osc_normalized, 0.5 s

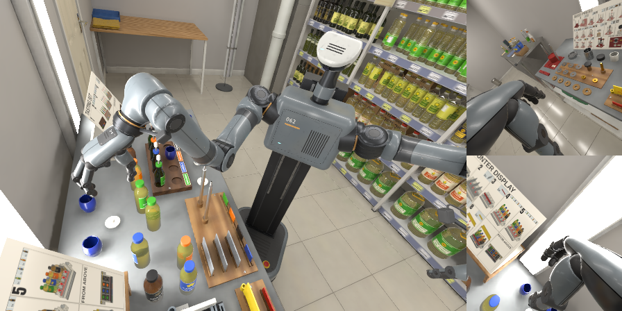R 663 -377 390, 0 0 -100, 85 -53 0, 63, tips 17 7 124, 27 86 125, 6 87 124, -13 40 67. L 558 378 378, 0 0 -100, -91 -42 0, 96, tips 17 13 122, 29 -106 123, 6 -107 125, -18 -107 121. Base. Camera 903 -45 815, -74 -20 -64, -39 90 17

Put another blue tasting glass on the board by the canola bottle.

[-0.051, -0.688, -0.098, -0.003, -0.005, 0.401, -0.33, 0.000, 0.000, 0.000, 0.000, 0.000, 0.000, 0.000, 0.000, 0.000, 0.000, 0.000, 0.000, 0.000, 0.000, 0.000, 0.000, 0.000, 0.000, -1.00, 0.000, 0.000, 0.000, 0.000, 0.000, 0.000, 0.000, 0.000, 0.000, 0.000, 0.000, 0.000, 0.000, 0.000, 0.000]
